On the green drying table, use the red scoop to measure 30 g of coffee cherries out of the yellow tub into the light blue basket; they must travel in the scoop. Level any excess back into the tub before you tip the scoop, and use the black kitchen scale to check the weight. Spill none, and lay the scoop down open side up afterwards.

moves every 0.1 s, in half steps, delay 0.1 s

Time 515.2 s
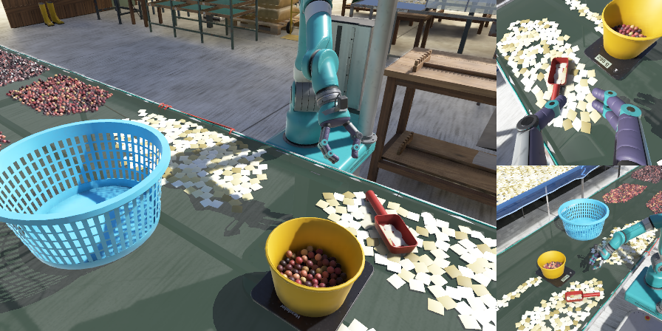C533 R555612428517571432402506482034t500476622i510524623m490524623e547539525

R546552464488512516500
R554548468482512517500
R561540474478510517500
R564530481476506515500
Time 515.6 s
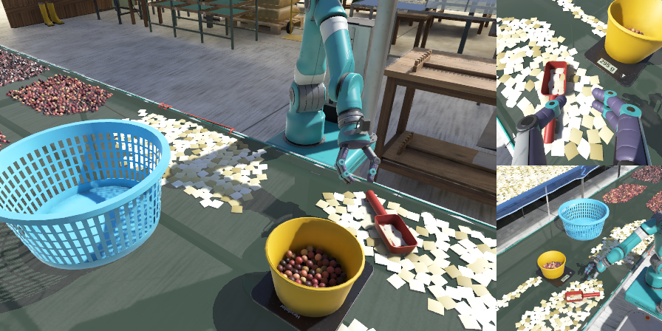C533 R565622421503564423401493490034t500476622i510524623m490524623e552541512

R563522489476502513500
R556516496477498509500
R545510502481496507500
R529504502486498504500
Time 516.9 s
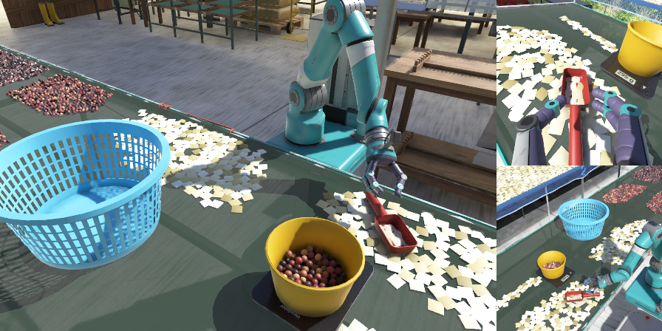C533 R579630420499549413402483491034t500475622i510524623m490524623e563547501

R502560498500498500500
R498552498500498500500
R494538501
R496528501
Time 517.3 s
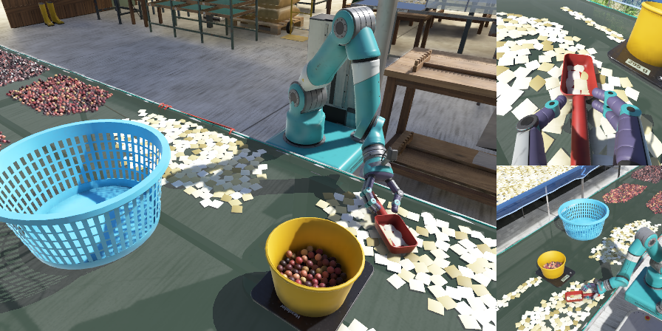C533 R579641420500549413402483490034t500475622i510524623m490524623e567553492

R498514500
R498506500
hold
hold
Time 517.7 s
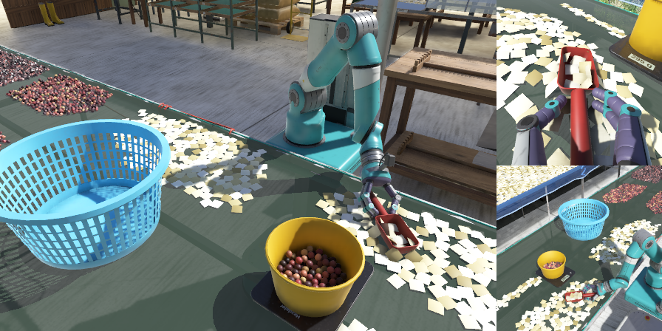C533 R579643420500549413402483490034t500475622i510524623m490524623e568554491

hold
Rt500507500i500493500m500493500
Rt500511500i500489500m500489500
Rt500511500i500489500m500489500
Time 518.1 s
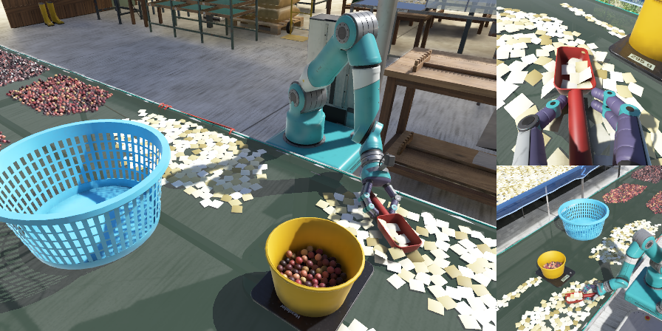C533 R579643420500549413402483490024t500481622i510519623m490519623e568554491

Rt500510497i500492498m500492498
Rt500521489i500485493m500484493
Rt500529481i500479489m500475487
Ri500481491
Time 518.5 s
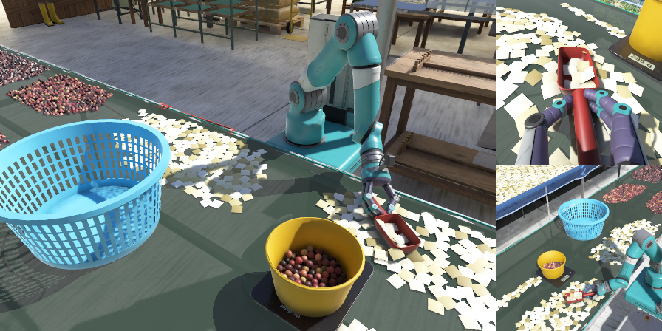C533 R579643420500549413402483490013t500487621i510513622m490515623e568554491

Rt500526484
Rt500520490i500485494m500480491
Rt500519491i500486495m500480492
hold
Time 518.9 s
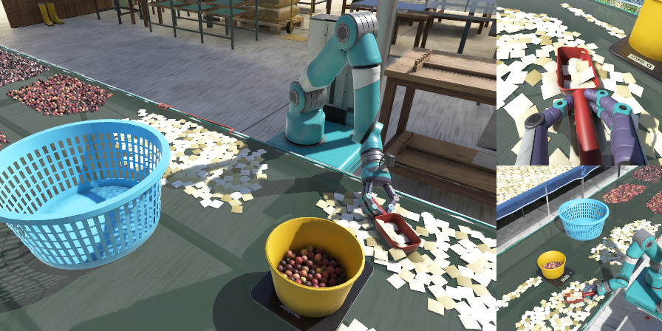C533 R579643420500549413402483490013t500487621i510513622m490516623e568554491

R500498500
R500486500
R500468500
R500446500
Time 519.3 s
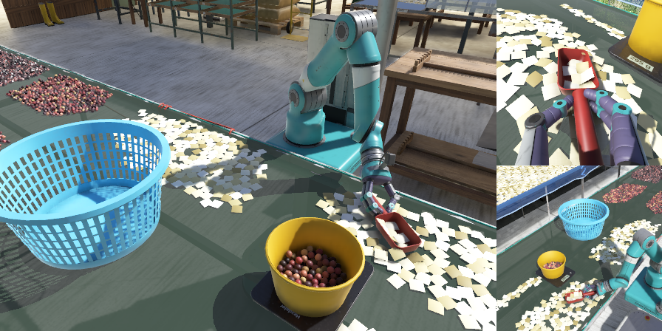C533 R579640420500549413402483490013t500487621i510512622m490515623e566552493

R500428500
R500424500t500521489i500485493m500479490
R500428500t500524487i500483492m500477489
R500452500t500526484i500481491m500475487
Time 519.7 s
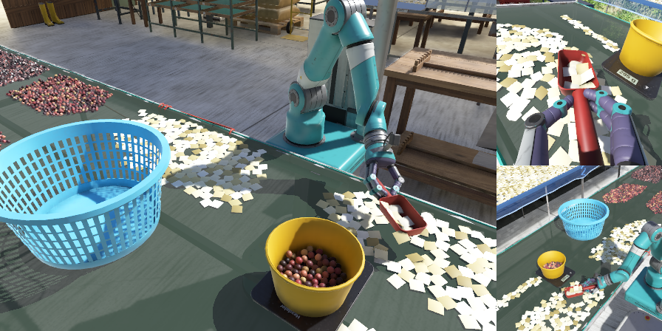C533 R579626420500549413402483490012t500487621i510512622m490515623e561545504

Rt500528483i500480490m500474486
hold
Rt500527484
R500498498
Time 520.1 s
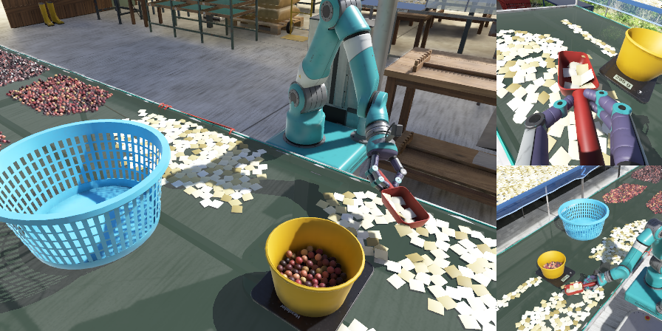C533 R579623420500549413402483490012t500487621i510512622m490515623e560544506

R502494484502498500500
R505486465504494499500
R504476443504490499500
R504464427504486499500
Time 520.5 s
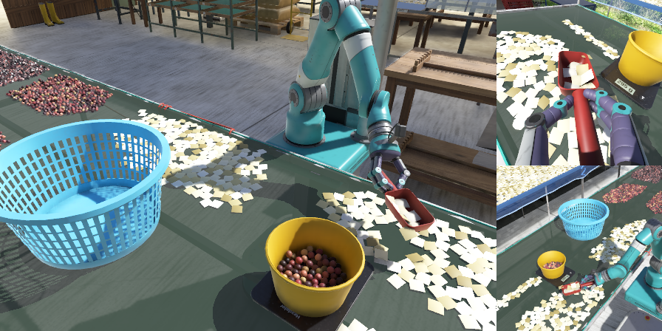C533 R580621413503551414402483486012t500487621i510512622m490515623e559545504

R497456422504482501500
R491450422505480503500
R484446426501480506500
R476444431499478508500
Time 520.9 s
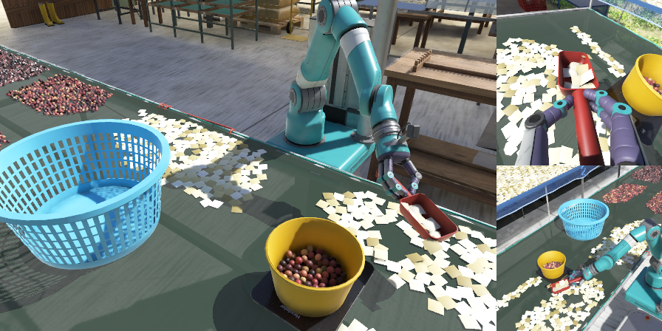C533 R578611397514554417406482473012t500487621i510512622m490515623e556547499

R467442436499478510500
R460440443499478510500
R451442448498478512500
R441446455496476515500
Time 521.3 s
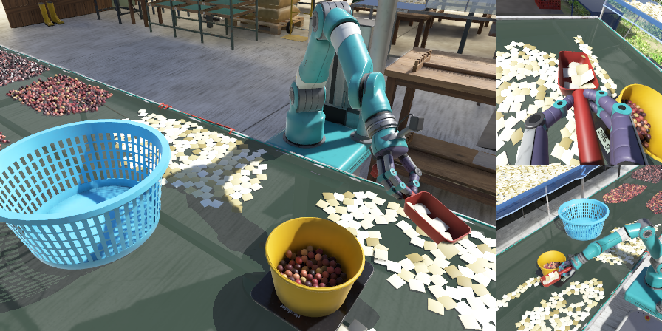C533 R570600385522555420413474458012t500487621i510512622m490515623e551549493

R428450463496478517500
R419454471498478518500
R408462478499480520500
R399468487501480522500
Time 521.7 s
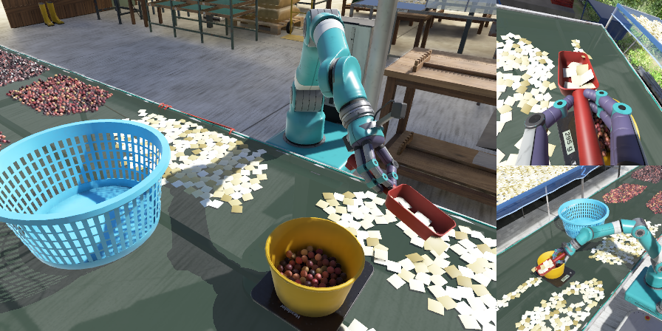C533 R554590378527558423425463446012t500487621i510512622m490515623e544553488

R393474496501482522500
R390480505503484522500
R389488513503486522500
R388490521505486520500
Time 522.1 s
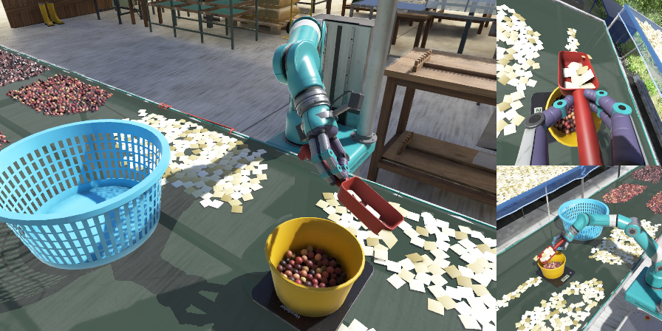C533 R531586379527563427439453436012t500487621i510512622m490515623e534558483

R391492527504488518500
R393496533506490517500
R410498534506492515500
R429498530504494512500
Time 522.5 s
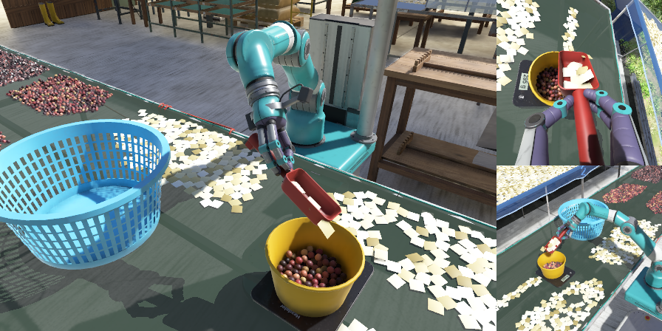C533 R510585386524569432450449430012t500487621i510512622m490515623e523563482

R460498518
R485500506
hold
hold
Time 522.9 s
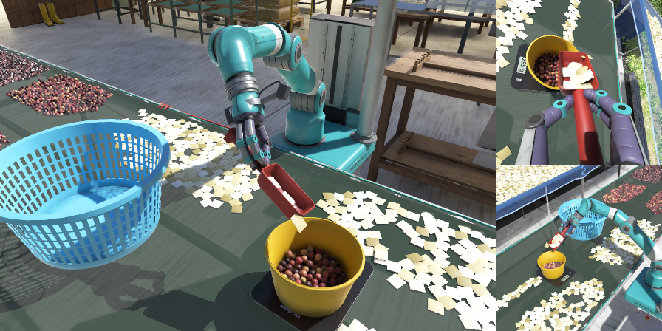C533 R504585388524570433452448429012t500487621i510512622m490515623e521564482

hold
hold
R501502496500494512500m500473485
R503504490500488526500
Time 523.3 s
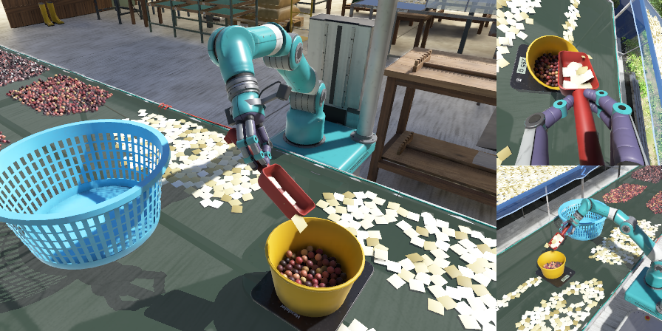C533 R504585388522571433455447429012t500487621i510512622m490515623e521564482

R506508483500480544500
R509512479500474557500
R515514476501470564500
R521514475503470566500
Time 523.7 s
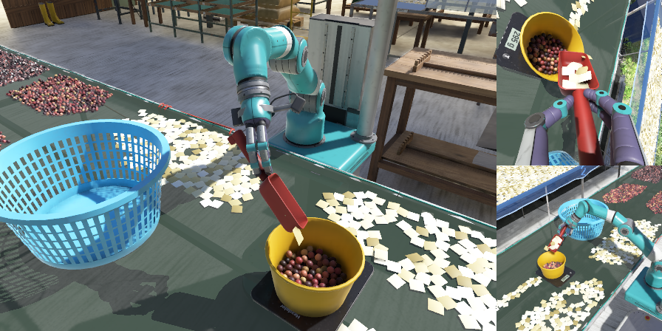C533 R506588384506576436490436424012t500487621i510512622m490515623e526565478

R529508478507472566500
R538502481509478565500
R546500484509482567500
R553500487509484569500
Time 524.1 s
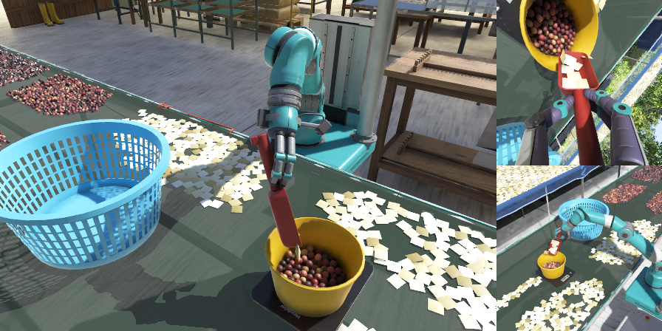C533 R513589379480577439532446422012t500487621i510512622m490515623e536564476

R555508492507486570500
R554516499503488566500
R545522506497490555500
R534524510494492543500
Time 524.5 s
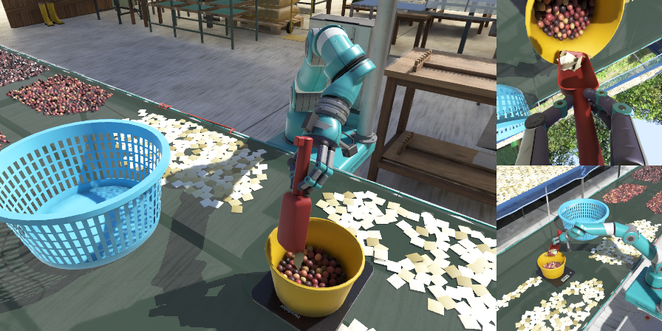C533 R523592379453563438559470425012t500487621i510512622m490515623e548559480

R526526513491494536500
R524528513488494534500t500526485
R524532515488494532500
R520534515490492532500
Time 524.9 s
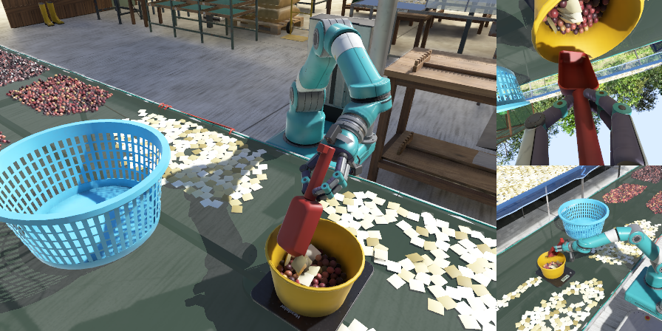C533 R528598381443545432568480430012t500487621i510512622m490515622e553556484

R520536513490492534500
R520536513488494534500
R518536512488494532500
R515532510488492530500
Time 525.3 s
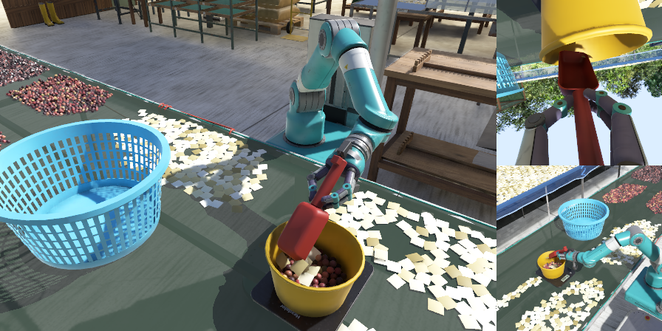C533 R532605384438526426575492434012t500487621i510512622m490515622e556558482

R509522507493494519500
R505508503
hold
hold
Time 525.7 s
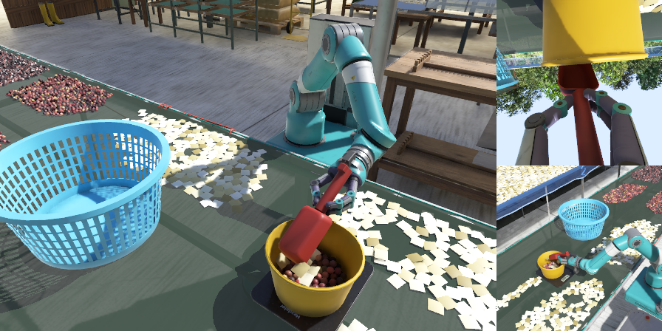C533 R533607385438518423577496437012t500487621i510512622m490515622e557559481

hold
hold
R495490493509496493500
R492480485520490487500
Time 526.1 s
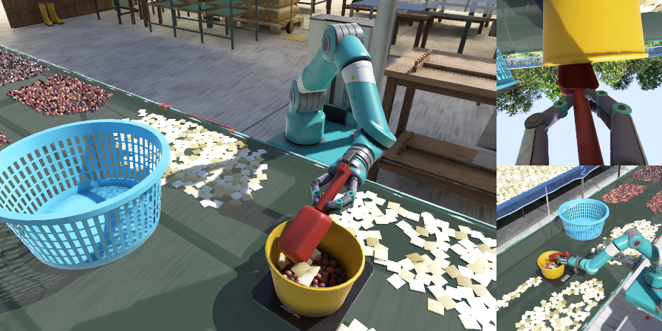C533 R533607384439521423578497437012t500487621i510512622m490515622e557559482

R489474479526488482500
R491476477528486482500
R493476475528486480500
R491476475528486480500
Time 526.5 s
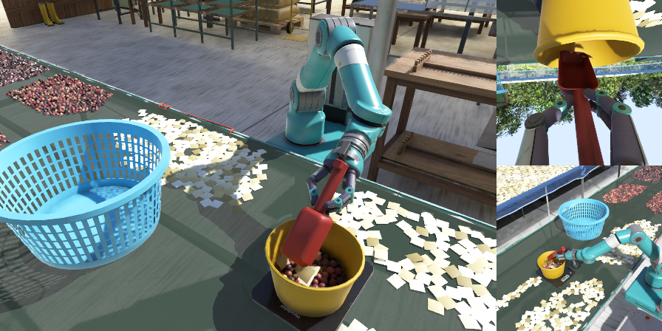C533 R532603380450543425583498444012t500487621i510512622m490515622e553556484

R491480477524482485500
R491488477520480487500
R491492479518478487500
R491492481518476487500
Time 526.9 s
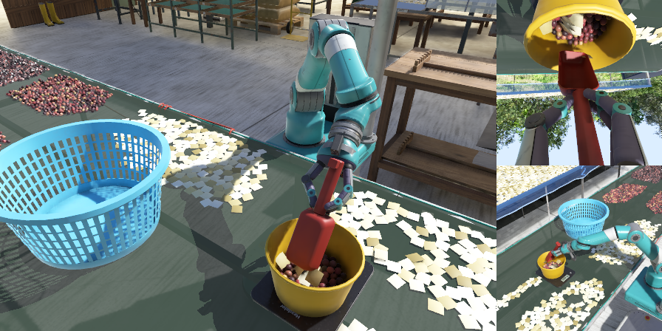C533 R530600375465559427589497455012t500487621i510512622m490515622e548558482

R492496487513472492500
R493504491506466497500
R493506495500464500500
R491506495500466500500
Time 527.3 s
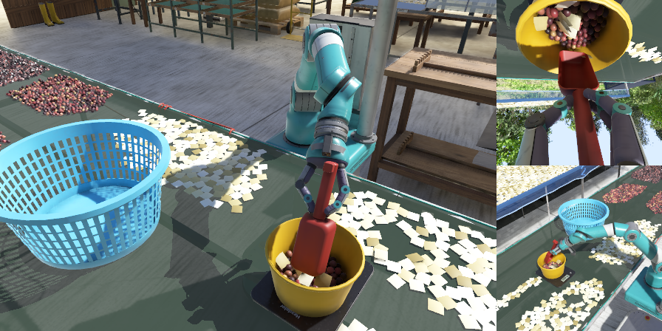C533 R529600373484564425597496475012t500487621i510512622m490515622e543558481

R493508495500468500500
R493512495498472500500
R493514495498474500500
R495516497498476500500
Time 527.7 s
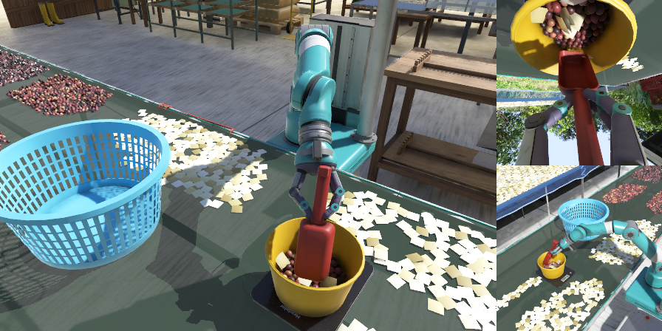C533 R527602371499563422600496495012t500487621i510512622m490515622e539560480

R498528498498482500500
R500536502496490501500
R501534504
R501526508
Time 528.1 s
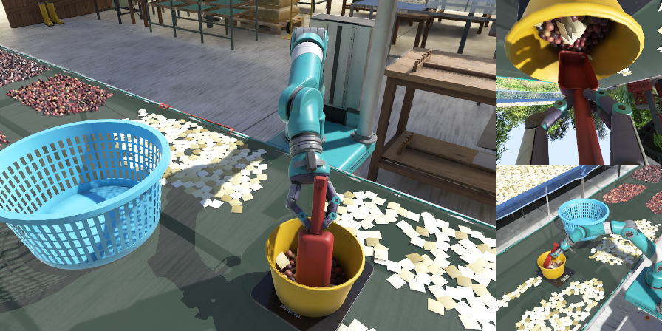C533 R527608371505562421600496504012t500487621i510512622m490515622e537561479

R501520510
R502516512502500500500
R504512514
R504510514
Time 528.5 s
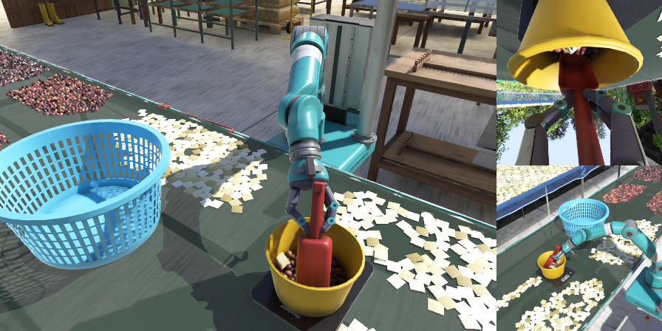C533 R528612374505562422600496504012t500487621i510512622m490515622e537559481

R504508512502500500500
R503506508504500499500
R503504508t500524488i500483492m500474486
R504500512504500499500t500518492i500488495m500479489
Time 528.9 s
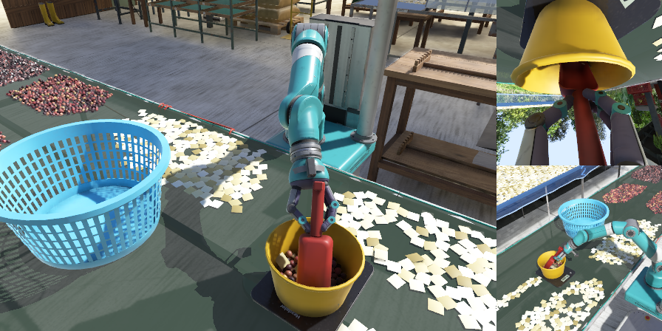C533 R528613376505563422600496504011t500487621i510511622m490514622e537558482

R502500518506500499500i500489495m500479490
R503500522506500499500
R503500524508498499500
R505498524508500499500
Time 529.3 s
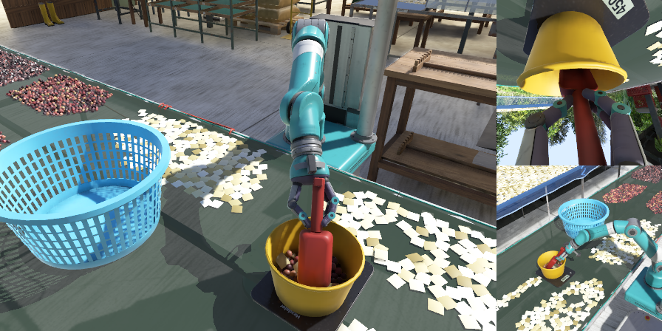C533 R529612380506566425600496504012t500486621i510511622m490514622e538556484

R505498524510500499500
R505496524510500499500
R503496522512500496500
R503498520514500496500
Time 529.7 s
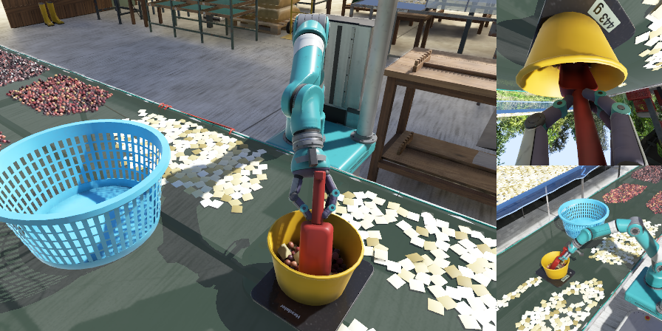C533 R530612385507570429600494504012t500486621i510511622m490514622e538554487

R502496518514500498500
R502496516512500498500
R504496514512500498500
R502498514512500498500
